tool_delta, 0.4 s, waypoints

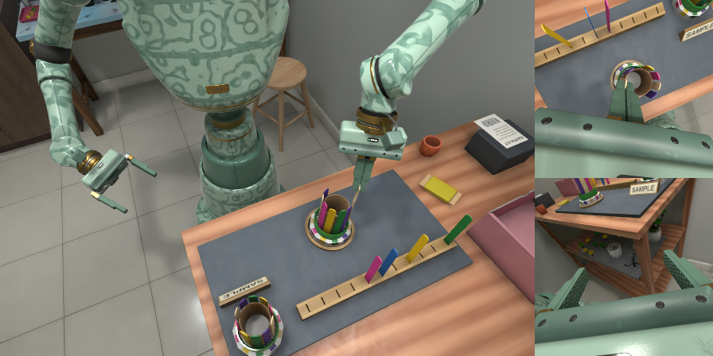R -365 648 440, 85 33 -41, -45 6 -89, 110. L 166 501 344, -9 92 -39, -98 -1 21, 0. Base. Camera 1495, -3 81 59, 100 4 0

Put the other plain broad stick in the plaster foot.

L501505506501499502500
